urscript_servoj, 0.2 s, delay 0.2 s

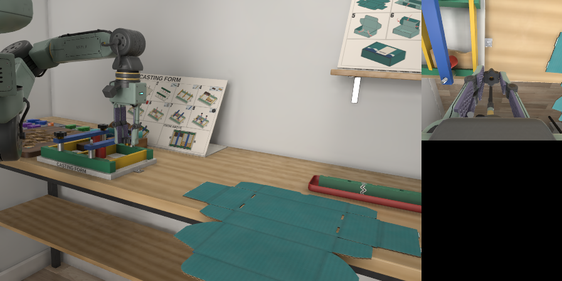R joints -48 112 61 128 -125 -96 -89, 511 -132 966, 0 -1 -100, 4 -100 1, 31. Torso joints 577. Base. Camera -207 -740 1173, 87 44 -22, 46 -89 6
servoj([-0.8430, 1.9624, 1.0679, 2.2277, -2.1880, -1.6831, -1.5600])
rq_move(189)
set_torso([0.577])
set_base([0.000, 0.000, 0.0000])

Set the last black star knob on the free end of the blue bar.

servoj([-1.0414, 1.9868, 0.9645, 2.2495, -2.2784, -1.7234, -2.2538])
rq_move(254)
set_base([0.000, 0.000, 0.0002])
